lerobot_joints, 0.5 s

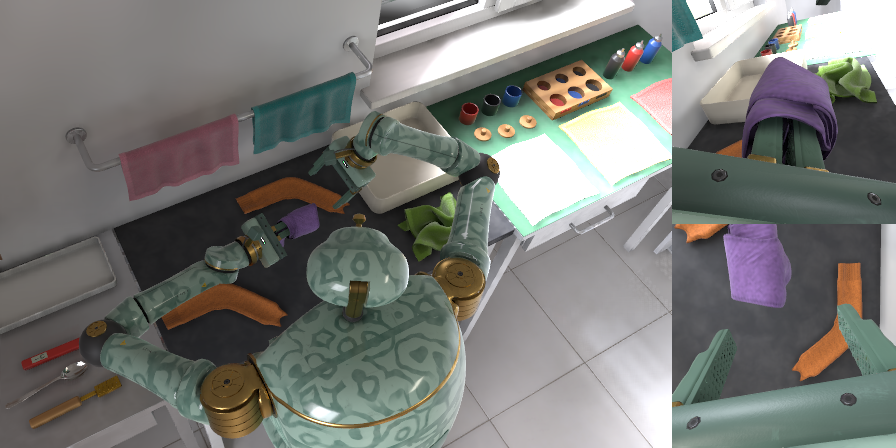R joints 96 49 -53 120 136 -113 6, 457 -147 284, 22 42 -88, 94 17 31, 84. L joints 84 38 -90 118 4 0 42, 452 -74 203, 16 -99 -5, -89 -12 -44, 5. Torso joints 244. Base. Camera -289 329 1451, 46 -32 -83, -49 -87 6
{"right_j1.pos": 96.5, "right_j2.pos": 49.3, "right_j3.pos": -52.9, "right_j4.pos": 120.5, "right_j5.pos": 136.2, "right_j6.pos": -112.5, "right_j7.pos": 5.5, "right_grip.pos": 76, "left_j1.pos": 83.6, "left_j2.pos": 37.9, "left_j3.pos": -89.9, "left_j4.pos": 118.2, "left_j5.pos": 4.2, "left_j6.pos": 0.0, "left_j7.pos": 41.8, "left_grip.pos": 4, "t1.pos": 243.8, "forward.pos": 0.0, "left.pos": 0.0, "turn_left.pos": 0.0}

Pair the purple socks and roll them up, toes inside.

{"right_j1.pos": 96.5, "right_j2.pos": 49.4, "right_j3.pos": -52.9, "right_j4.pos": 120.5, "right_j5.pos": 136.2, "right_j6.pos": -112.5, "right_j7.pos": 5.5, "right_grip.pos": 76, "left_j1.pos": 83.7, "left_j2.pos": 38.1, "left_j3.pos": -89.9, "left_j4.pos": 118.3, "left_j5.pos": 4.3, "left_j6.pos": 0.1, "left_j7.pos": 41.8, "left_grip.pos": 0, "t1.pos": 243.8, "forward.pos": 0.0, "left.pos": 0.1, "turn_left.pos": 0.0}
